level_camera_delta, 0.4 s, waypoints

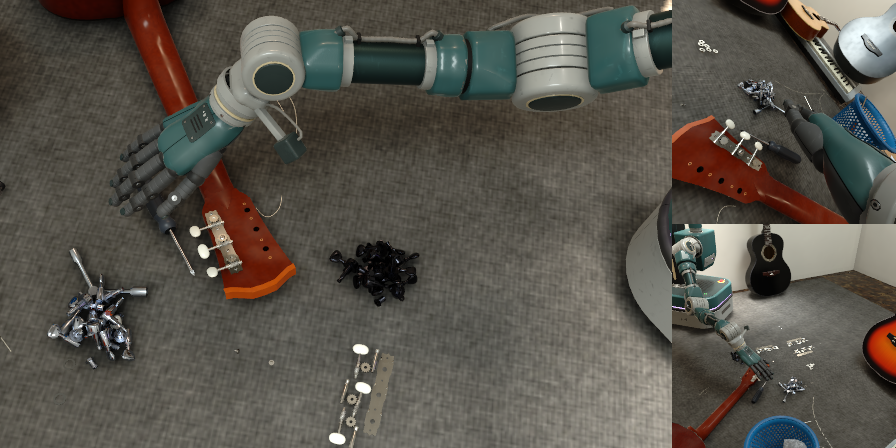R -102 906 521, 0 100 1, -91 1 -41, 28, tips 57 104 73, 26 142 99, 4 151 105, -17 143 100, -40 121 87. Camera 1004, 7 88 46, 100 -8 0

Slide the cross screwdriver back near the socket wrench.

R510499497503509491499t499501501i500499500m500502497r500503497l500502499
